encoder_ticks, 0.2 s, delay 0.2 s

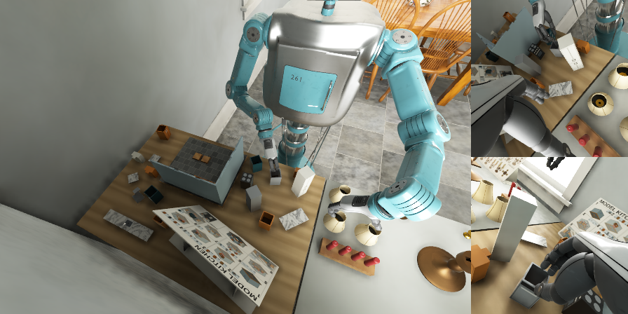R joints 7 22 -43 120 6 -61 33, 367 -29 108, 6 25 -97, 92 37 15, 24, tips 15 27 125, 24 67 126, 6 66 125. L joints 76 26 -50 54 74 -101 -79, 564 269 273, 6 34 -94, 16 92 35, 96, tips 15 12 123, 21 -106 124, 4 -106 125. Torso joints 391. Base. Camera 879 60 917, -50 -27 -82, -40 91 -6
2130,2297,1556,3417,2120,1357,2423,24,15,27,125,24,67,126,6,66,125,2908,2349,1480,2662,2891,894,1152,96,15,12,123,21,-106,124,4,-106,125,391,0,0,2048

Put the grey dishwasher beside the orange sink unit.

2115,2289,1550,3368,2100,1411,2422,11,16,34,125,24,61,126,6,61,125,2908,2349,1480,2662,2891,894,1152,96,15,12,123,21,-106,124,4,-106,125,390,0,0,2048
